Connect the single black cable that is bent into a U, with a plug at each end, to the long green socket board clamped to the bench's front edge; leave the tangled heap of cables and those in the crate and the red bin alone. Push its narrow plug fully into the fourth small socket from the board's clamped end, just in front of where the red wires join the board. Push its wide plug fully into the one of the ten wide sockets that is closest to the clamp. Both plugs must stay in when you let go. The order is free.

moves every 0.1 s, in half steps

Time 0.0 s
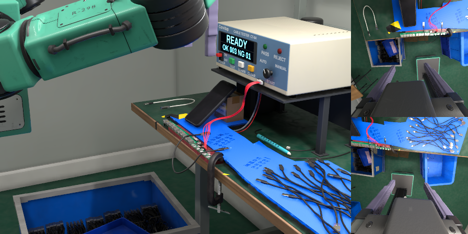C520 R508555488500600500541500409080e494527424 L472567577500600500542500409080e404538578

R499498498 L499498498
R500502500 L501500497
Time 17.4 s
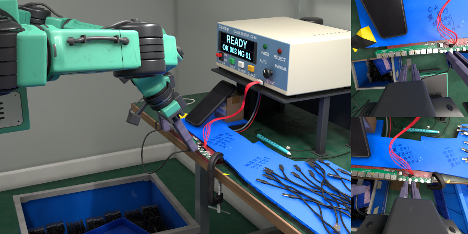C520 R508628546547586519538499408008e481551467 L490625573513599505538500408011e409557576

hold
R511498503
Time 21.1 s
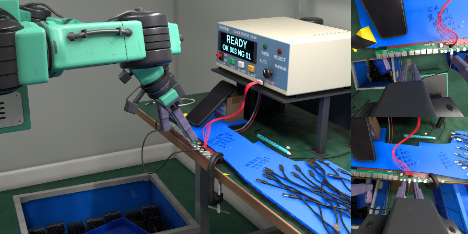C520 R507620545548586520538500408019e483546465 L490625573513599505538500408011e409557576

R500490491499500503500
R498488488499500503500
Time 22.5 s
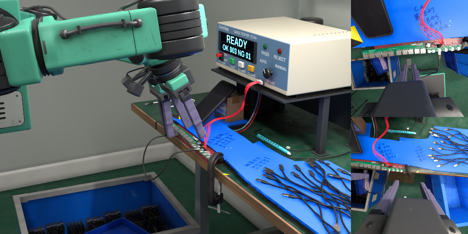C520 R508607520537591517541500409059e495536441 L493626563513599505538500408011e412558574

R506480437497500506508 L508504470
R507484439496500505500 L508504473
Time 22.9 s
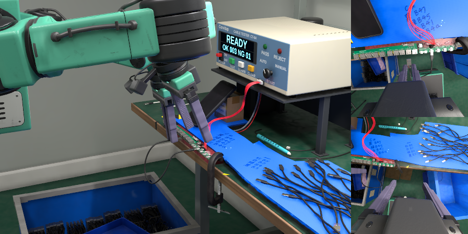C520 R509603506534593516542500409074e496534428 L496628558513599505538500408011e415560573

R504484445498500504505 L509502483
R504484454498500504500 L507502489
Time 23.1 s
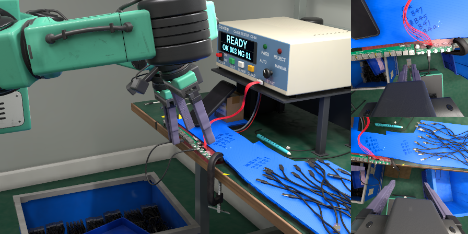C520 R510602502533593515542500409079e496534422 L496628557513599505538500408011e417560572

R504488463 L507500492
R503492473 L507500492
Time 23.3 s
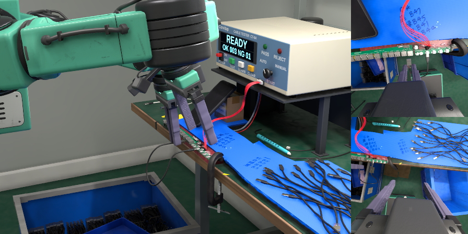C520 R510601497532594515542500409079e495533418 L498628556513599505538500408011e418560572

R500494484498500501500 L505500493
R500496491 L504500495
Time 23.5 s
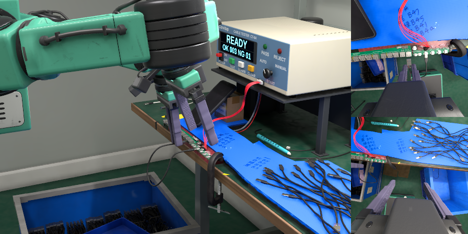C520 R511600496532594515542500409079e495533416 L498628555513599505538500408011e418561571

hold
L500500500
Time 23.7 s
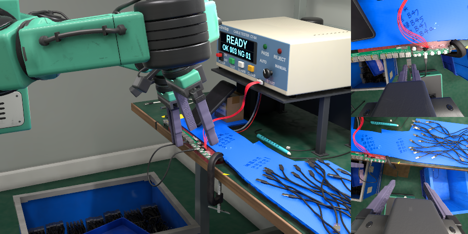C520 R511600496531594514542500409079e495533416 L499629555513599505538500408011e419561571

hold
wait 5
R498500501
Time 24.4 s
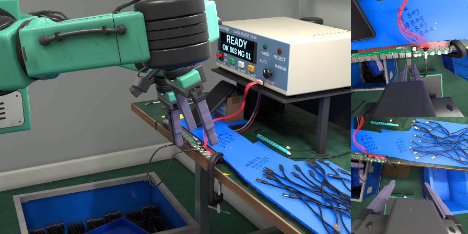C520 R511600496531594514542500409079e495533416 L499629555513599505538500408011e419561571

hold
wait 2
L500498500
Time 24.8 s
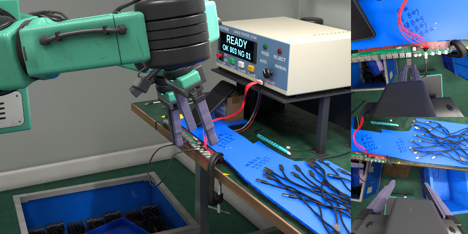C520 R511600496531594514542500409079e495533416 L499629555513599505538500408011e419561571

L500496500
L502496499
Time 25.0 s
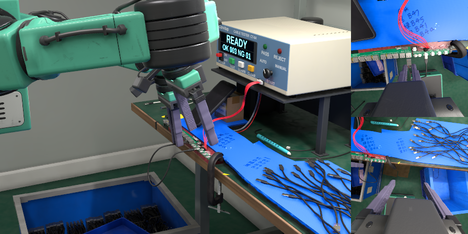C520 R511600496531594514542500409079e495533416 L499629555513599505538500408011e419561571

L502498499
L502498499
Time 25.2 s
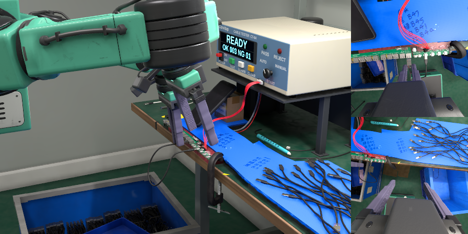C520 R511600496531594514542500409079e495533416 L499628555513599505538500408011e419561571

L502498499
L502498499
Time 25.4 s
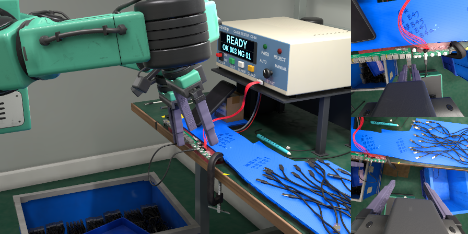C520 R511600496531594514542500409079e495533416 L500628556513599505538500408011e419561570

L502498499
L503498501
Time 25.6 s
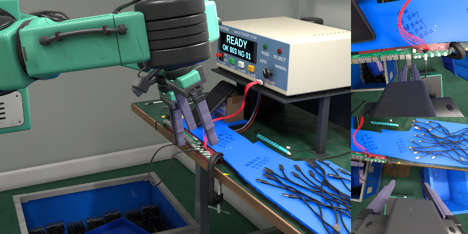C520 R511600496531594514542500409079e495533416 L500628556513599505538500408011e420561570

L503498501
L503496501502498499500
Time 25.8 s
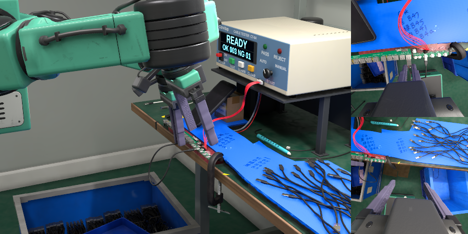C520 R511600496532594514542500409079e495533416 L500628556513599505538500408011e420561570

L504496500
hold
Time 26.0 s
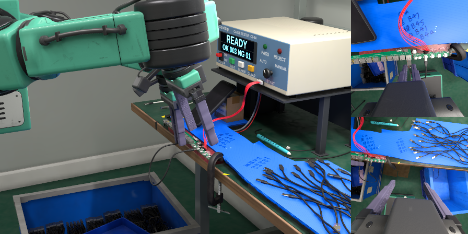C520 R511600496531594514542500409079e495533416 L500628556513599506539500408011e421561570

L503496501
L505496502
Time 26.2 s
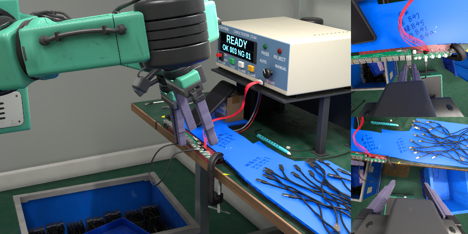C520 R511600496532594514542500409079e495533416 L500628556513599506539500408011e421561570

hold
L499498498500500500500
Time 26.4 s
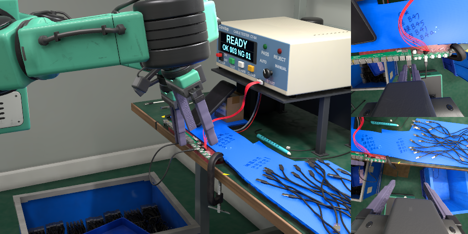C520 R510600496532594514542500409079e495533416 L501628556512599506539500408011e421561570

hold
hold
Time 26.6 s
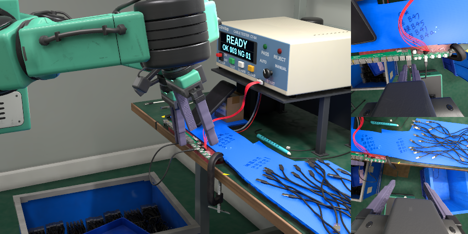C520 R511600496531594514542500409079e495533416 L501628556512599505539500408011e421561570

hold
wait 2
L499498498501500497500
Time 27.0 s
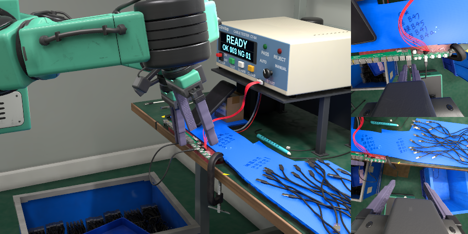C520 R511600496531594514542500409079e495533416 L501628556512599506539500408011e421561570

L502498499
L503498501
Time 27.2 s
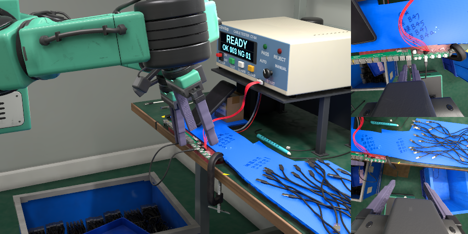C520 R511600496532594514542500409079e495533416 L501628556513599506539500408011e421561570

L505496502
hold
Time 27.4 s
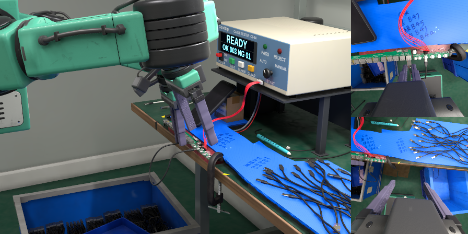C520 R510600496532594514542500409079e495533416 L501628556513599506539500408011e421561570

L508498502
hold
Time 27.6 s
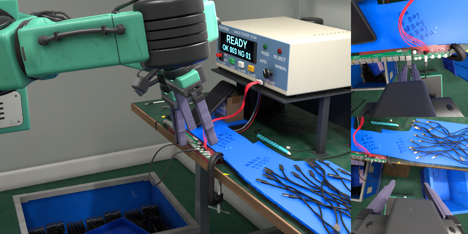C520 R510600496532594514542500409079e495533416 L501628556512599506539500408011e421561569

L508498502
L509496504
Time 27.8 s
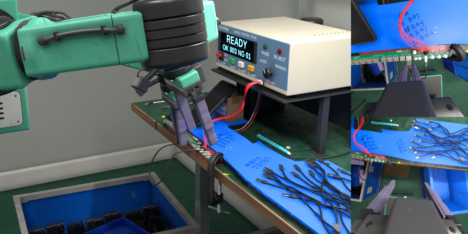C520 R510600496532594514542500409079e495533416 L501628556512599506539500408011e422561569

hold
L512498505
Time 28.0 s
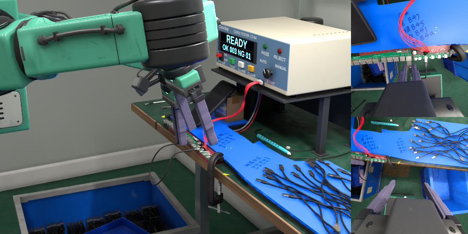C520 R510600496532594514542500409079e495533416 L501628556512599505539500408011e422561569

hold
L512496505
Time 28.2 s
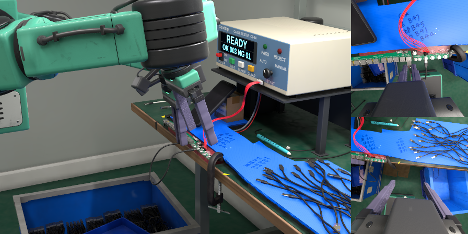C520 R510600496532594514542500409079e495533416 L501628556512599505539500408011e422561569

L512496505
L512496505
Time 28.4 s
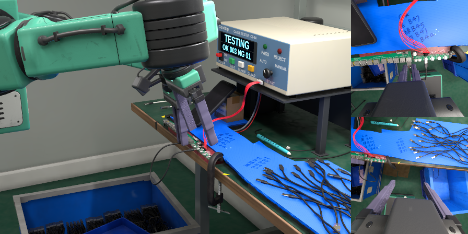C520 R511600496532594514542500409079e495533416 L502628556512599505539500408011e423561569

L512496505
hold
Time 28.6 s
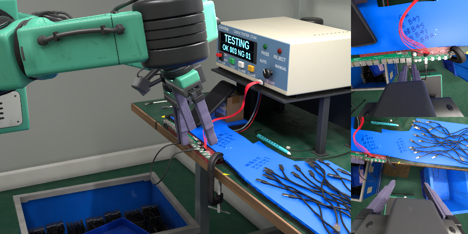C520 R510600496532594514542500409079e495533416 L502628557512599505539500408011e423561569

L515496506
hold
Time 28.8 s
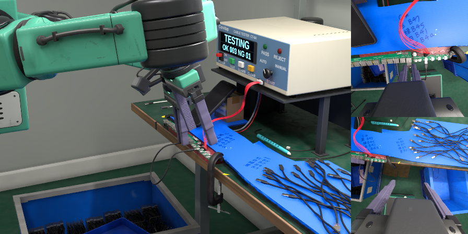C520 R510600496532594514542500409079e495533416 L502628557511599505539500408011e423561568

hold
L517496506
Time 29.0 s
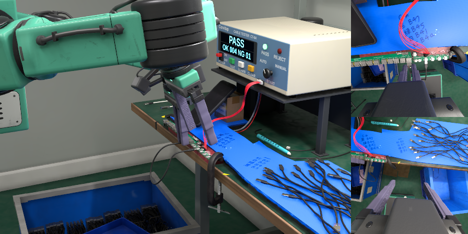C520 R510600496532594515542500409079e495533416 L502628557511599505539500408011e423561568

hold
L517496506
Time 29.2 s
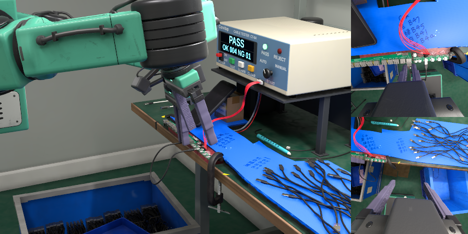C520 R510600496532594514542500409079e495533416 L503628557511599505539500408011e424561568

hold
L515496506
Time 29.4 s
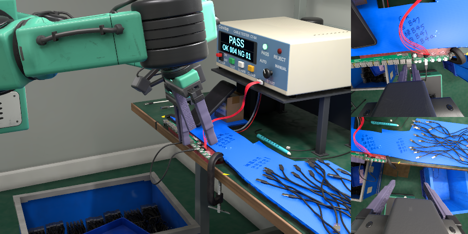C520 R510600496532594514542500409079e495533416 L503628557511599505539500408011e424561568

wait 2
L509496504
L505496502
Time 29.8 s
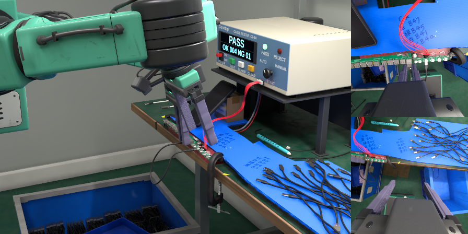C520 R510600496532594514542500409079e495533416 L503628557511599505539500408011e424561568

L503496501
L500496500
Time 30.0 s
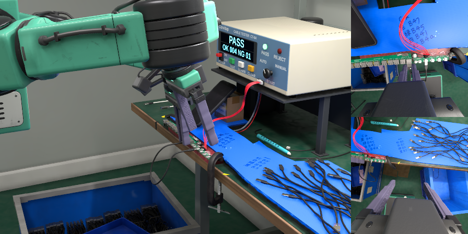C520 R511601496531594514542500409079e495533416 L503628557512599505539500408011e423561569

L498494501
L498494501501500497515
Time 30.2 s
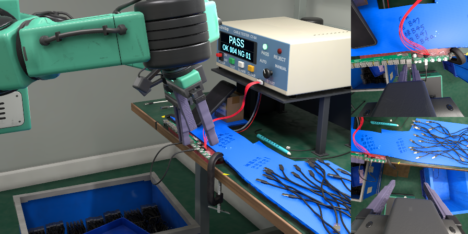C520 R511601496531594514542500409079e495533416 L503628557513599506539500408011e422561569

L500494500500500500507
L497494499500500500500
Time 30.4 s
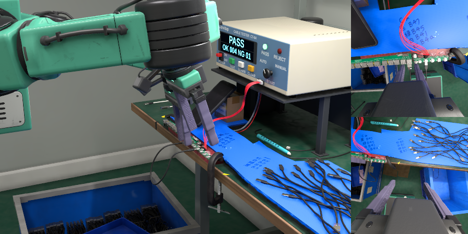C520 R511600496531594514542500409079e495533416 L503628557513599505539500408024e422561569

hold
L497500499
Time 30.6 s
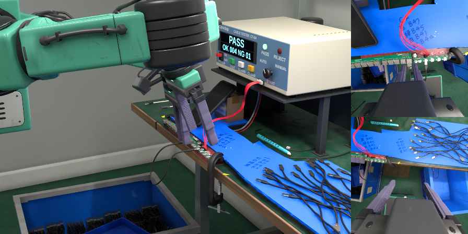C520 R511600496532594514542500409079e495533416 L503628557513599505539500408018e422561569

hold
hold
L497496499
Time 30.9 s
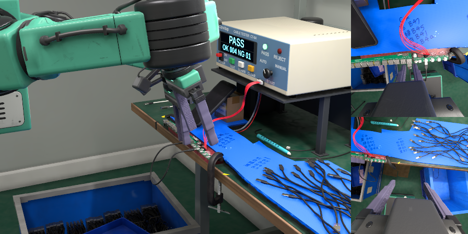C520 R511600496531594514542500409079e495533416 L503628557513599505539500408018e422561569

L495490498
L494484497
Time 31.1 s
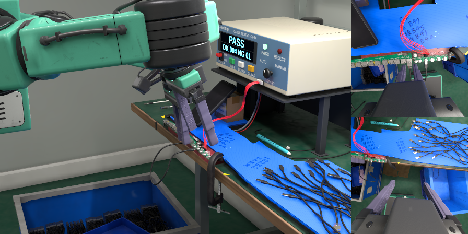C520 R511600496531594514542500409079e495533416 L502627557513599505539500408018e422561569

L494478497
L494472497
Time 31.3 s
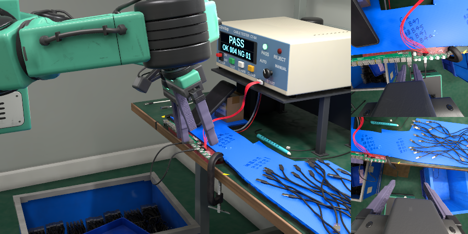C520 R511600496531594514542500409079e495533416 L502625557513599505539500408018e421560570

L492468498
L489466501
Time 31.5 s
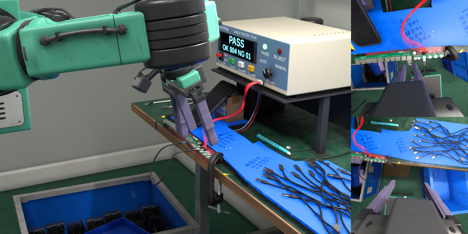C520 R511600496531594514542500409079e495533416 L501622556513599506539500408018e421559570

L488464502500500500513
L485466506
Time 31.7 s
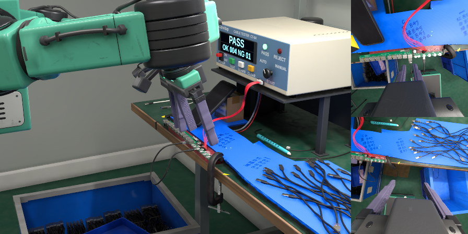C520 R511600496531594514542500409079e495533416 L500618557513599505539500408018e419558571

L481468511500500500527
L476468511
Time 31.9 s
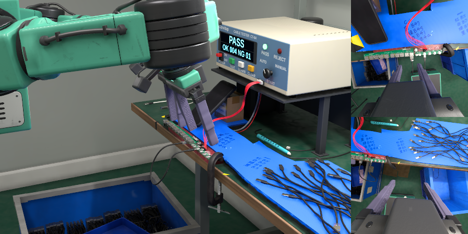C520 R511600496531594514542500409079e495533416 L498615558514599506539500408045e417556573

L472468511500500500513
L468470516
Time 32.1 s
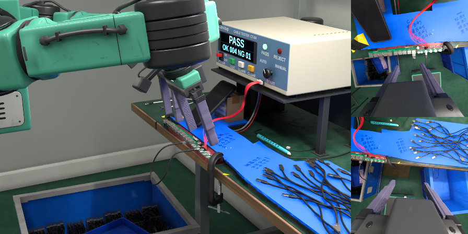C520 R511600496531594514542500409079e495533416 L496612559514599506539500408057e415555574

L463470521501500502512
L463470523
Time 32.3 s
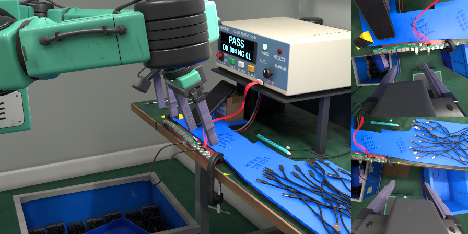C520 R511600496531594514542500409079e495533416 L493609561514599506539500408069e411554576

L463472521498500501510
L462476519
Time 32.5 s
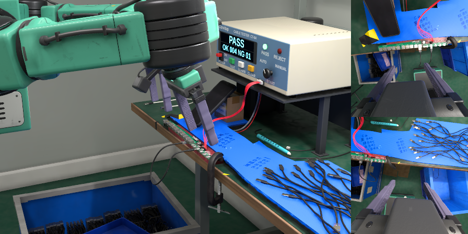C520 R511600496531594514542500409079e495533416 L488605564514599506539500408080e407552577

L464480518
L469482518
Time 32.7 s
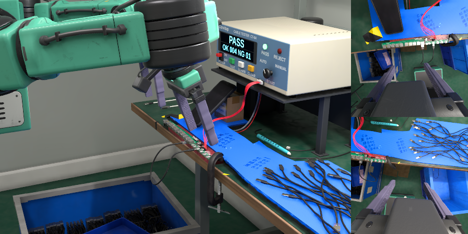C520 R511600496531594514542500409079e495533416 L485604566514599505539500408080e403551578

L474482515
L479488512
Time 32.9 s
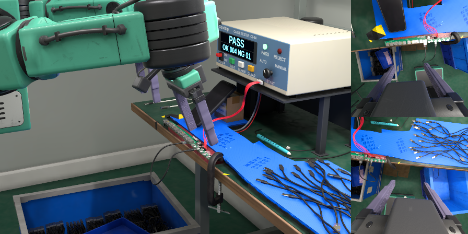C520 R511600496531594514542500409079e495533416 L481601568514599505539499408080e400550578

L483494510
L489496504
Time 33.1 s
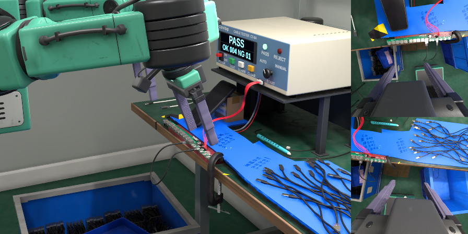C520 R511600496531594514542500409079e495533416 L479601570513599505539500408080e398550579

hold
hold
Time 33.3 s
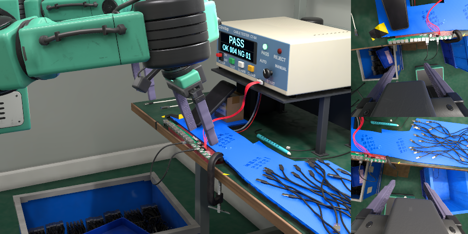C520 R511600496531594514542500409079e495533416 L479601570513599505539500408080e398550579

hold
hold
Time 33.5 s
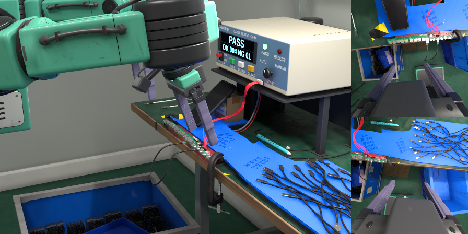C520 R511600496531594514542500409079e495533416 L479601570513599505539500408080e398550579

hold
hold
